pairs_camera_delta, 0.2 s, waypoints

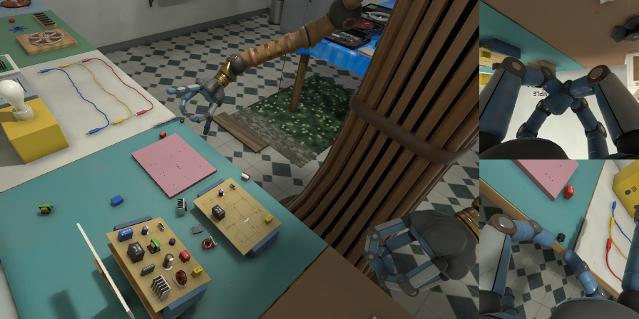R -199 -160 1044, -66 75 -11, -69 -53 49, 27, tips 0 -23 163, 143 0 160, 0 24 163, -146 0 157. L 250 219 534, -79 54 29, 56 83 -1, 0, tips 0 -4 131, 8 5 149, -3 -7 150, -8 7 150. Base. Camera 652, 6 -71 -70

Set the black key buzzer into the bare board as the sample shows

R: position x=-3 y=+2 z=+1 rotation rx=-6.8 ry=-5.9 rz=+4.7 grip=+1 thumb thumb_x=+0 thumb_y=-1 thumb_z=+1 index index_x=+4 index_y=+0 index_z=-4 middle middle_x=+0 middle_y=+0 middle_z=+0 | L: position x=+0 y=+1 z=+0 rotation rx=+0.1 ry=+0.0 rz=+0.0 thumb thumb_x=+0 thumb_y=+12 thumb_z=+31 index index_x=+0 index_y=-7 index_z=-121 middle middle_x=+4 middle_y=-3 middle_z=-124 ring ring_x=-3 ring_y=-9 ring_z=-125 | base forward=+0 left=+0 turn_left=+0.0
